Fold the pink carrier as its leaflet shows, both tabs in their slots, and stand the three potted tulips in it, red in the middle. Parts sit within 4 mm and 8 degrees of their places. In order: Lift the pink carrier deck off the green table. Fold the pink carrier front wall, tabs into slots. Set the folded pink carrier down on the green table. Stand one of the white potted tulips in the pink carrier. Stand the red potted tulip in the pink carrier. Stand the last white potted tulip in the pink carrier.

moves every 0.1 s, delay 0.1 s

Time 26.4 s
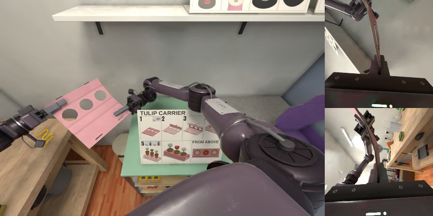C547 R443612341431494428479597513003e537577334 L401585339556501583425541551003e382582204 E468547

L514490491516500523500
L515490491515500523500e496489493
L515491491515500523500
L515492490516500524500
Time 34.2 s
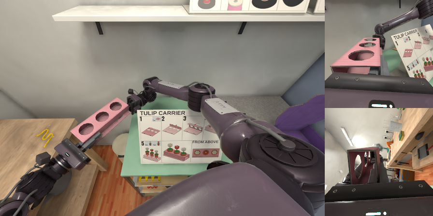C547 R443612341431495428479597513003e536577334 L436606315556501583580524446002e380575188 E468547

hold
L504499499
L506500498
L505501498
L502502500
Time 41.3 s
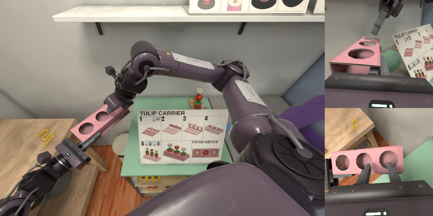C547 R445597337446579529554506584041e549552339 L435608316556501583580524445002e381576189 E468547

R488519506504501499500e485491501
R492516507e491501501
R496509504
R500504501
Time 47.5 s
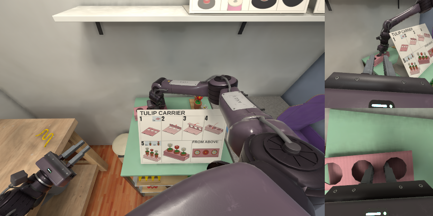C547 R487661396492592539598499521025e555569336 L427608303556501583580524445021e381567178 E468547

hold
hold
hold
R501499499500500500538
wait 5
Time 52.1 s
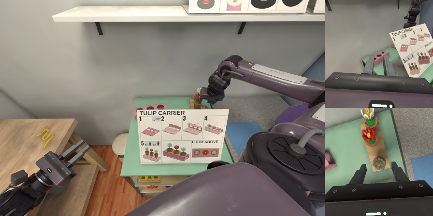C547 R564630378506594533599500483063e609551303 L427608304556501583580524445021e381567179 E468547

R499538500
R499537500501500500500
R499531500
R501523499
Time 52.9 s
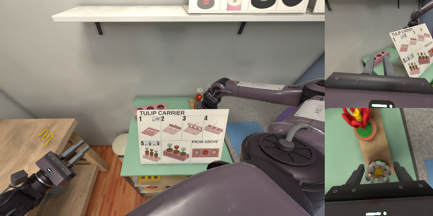C547 R564653379506594534599500483074e606554307 L427608304556501583580524445021e381567178 E468547

hold
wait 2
R499499499
R498499498
hold
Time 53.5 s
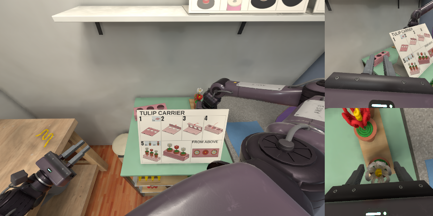C547 R564653379506594534599500483074e606554307 L427608304556501583580524445021e381567178 E468547

hold
R500499499500500500470
hold
hold
hold
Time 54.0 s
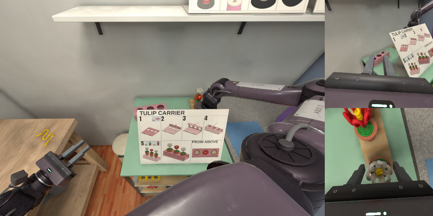C547 R564653379506594534599500483057e606554307 L427608304556501583580524445021e381567178 E468547

hold
hold
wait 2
R500486499
R498472499
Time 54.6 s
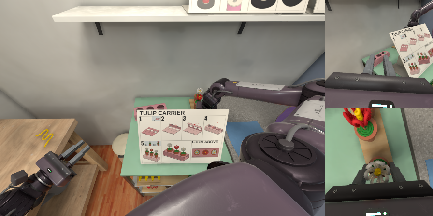C547 R564651379506594534599500483053e607553306 L427608304556501583580524445021e381567178 E468547

R488467500500498500500
R475469501500496500500
R459479503500494500500
R449492504500492500500
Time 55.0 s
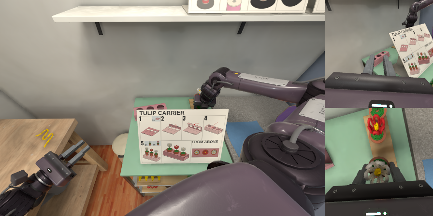C547 R553639380504594534599500489053e604554310 L427608304556501583580524446021e380567179 E468547

R445497505500491500500e473506531
R446497505500491500500e469503531
R446497504501491500500
R446497503501491500500
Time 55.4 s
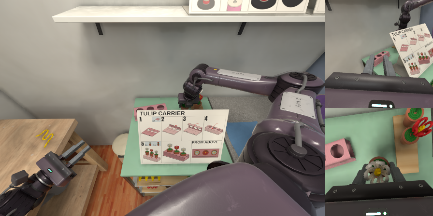C547 R529638382499594534600500503053e592556322 L427608303556501583580524445021e381567178 E468547

R446497503501491500500
R445497504500491501500
R445497504500491501500
R446497504500491500500
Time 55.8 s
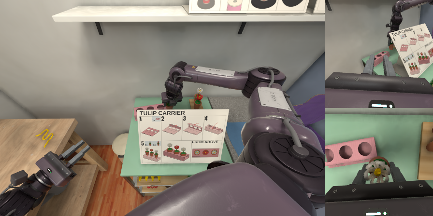C547 R505637384494594534599500517053e576559332 L427608304556501583580524446021e381567178 E468547

R446497504501491500500
R446497503501491500500e453499513
R446497503500491500500
R447496504500491501500
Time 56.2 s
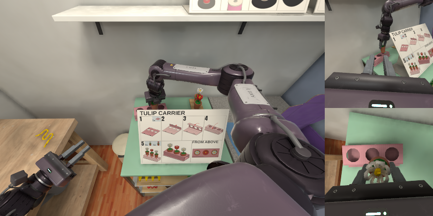C547 R481636386490594533595500530053e556559338 L427608303556501583580524445021e381567178 E468547

R451498503501492501500
R457499503501493500500
R470503502500495500500
R483506501500497501500
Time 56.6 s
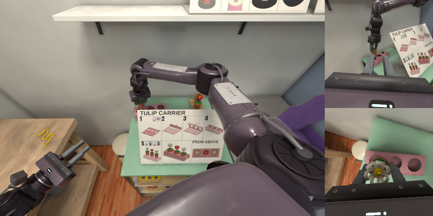C547 R462637388487594531592500540053e539559338 L427608303556501583580524446021e382567178 E468547

R494505500
hold
hold
hold
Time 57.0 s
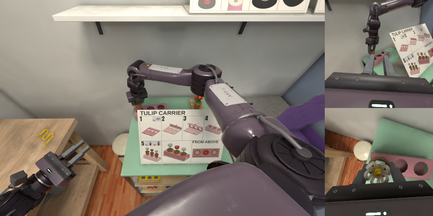C547 R460639388485594531591500541053e537560338 L427608303556501583580524445021e381567178 E468547

hold
hold
R502499499
R503499499
hold
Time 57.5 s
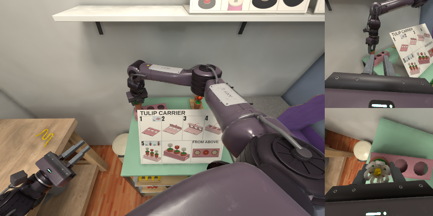C547 R460639388486594531591500541053e538560338 L427608303556501583580524445021e381567178 E468547

hold
hold
R501508499
R501518499
R502523499
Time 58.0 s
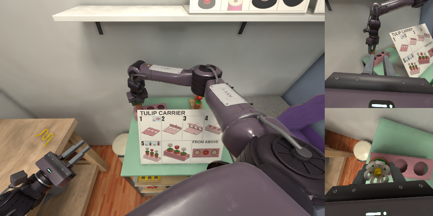C547 R460642388486594531591500541053e537562338 L427608303556501583580524445021e381567178 E468547

R502522499
R502520499
R502517500
R502513499
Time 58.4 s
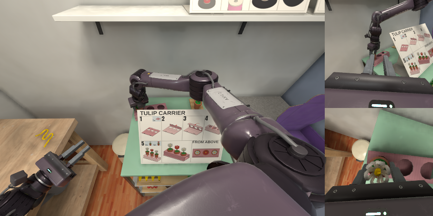C547 R460651388486594531591500541053e536566337 L427608303556501583580524445021e381567178 E468547

R501508499
R501504499
hold
hold
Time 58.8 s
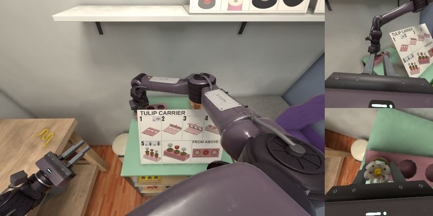C547 R460655388486594531591500541053e535567336 L427608303556501583580524445021e381567178 E468547

R501499499500500500510
hold
hold
hold
hold
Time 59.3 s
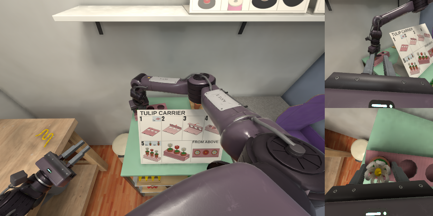C547 R460655388486594531591500541063e535567336 L427608303556501583580524445021e381567178 E468547

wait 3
R502497499
R502486498
R502473498
R502463497
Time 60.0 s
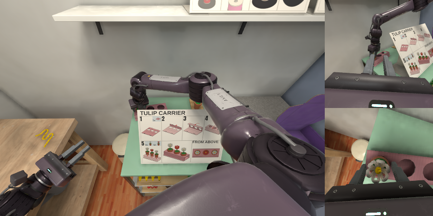C547 R460649388486594531591500541063e537565337 L427608303556501583580524445021e381567178 E468547

R504459497
R510459498
R520462500501501500500
R534474502501502500500
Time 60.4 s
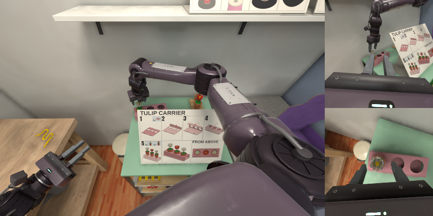C547 R465632388486594532591500541063e544557339 L427608303556501583580524445021e382567178 E468547

R546486505501502500500
R551494506501503500500e542494497
R552497507501503501500
R552499506501503501500
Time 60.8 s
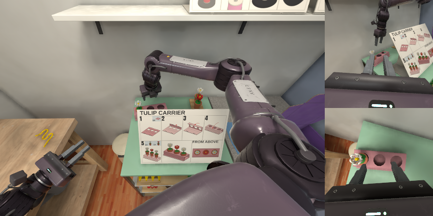C547 R485627390486593535593500537063e562554337 L427607303556501583580524445021e381567178 E468547

R552499506502503500500
R552499506502503500500
R551499506502503501500
R551499506501503501500
